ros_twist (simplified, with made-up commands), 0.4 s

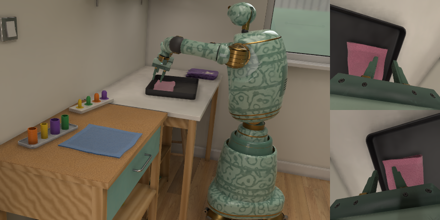R 693 -197 843, 22 7 -97, -93 -28 -23, 38. L 624 18 845, 22 6 -97, 94 26 23, 38. Base. Camera -239 1986 1361, 36 -88 -32, -92 -40 7

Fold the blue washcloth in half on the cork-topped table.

right_twist: {linear: {x: -0.005, y: 0.000, z: 0.046}, angular: {x: 0.00, y: 0.00, z: 0.00}}
right_gripper: {position: 0.038}
left_twist: {linear: {x: -0.003, y: -0.002, z: 0.046}, angular: {x: 0.00, y: 0.00, z: 0.00}}
left_gripper: {position: 0.038}
cmd_vel: {linear: {x: 0.000, y: 0.000}, angular: {z: 0.000}}
